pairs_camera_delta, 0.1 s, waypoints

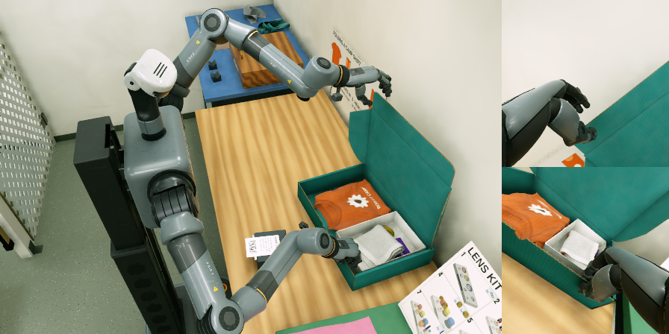R 296 298 1317, 13 70 71, 94 -32 14, 0, tips 17 40 123, 24 54 125, 6 55 124, -13 55 121. L 384 -213 1250, 55 52 65, -80 54 25, 40, tips 16 -19 123, 26 -75 125, 6 -75 124, -15 -75 121. Base. Camera 1214, -6 -72 -69

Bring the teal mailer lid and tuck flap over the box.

R: position x=-3 y=+1 z=-1 rotation rx=+0.0 ry=+0.0 rz=+0.0 thumb thumb_x=+2 thumb_y=+16 thumb_z=-6 index index_x=-1 index_y=-10 index_z=-4 middle middle_x=+0 middle_y=-4 middle_z=-2 ring ring_x=+0 ring_y=-1 ring_z=+0 | L: position x=+0 y=+1 z=+0 rotation rx=+0.2 ry=+0.4 rz=-0.1 grip=+1 thumb thumb_x=+0 thumb_y=+0 thumb_z=+0 index index_x=+0 index_y=+0 index_z=+0 middle middle_x=+0 middle_y=+1 middle_z=+0 ring ring_x=+0 ring_y=+0 ring_z=+0
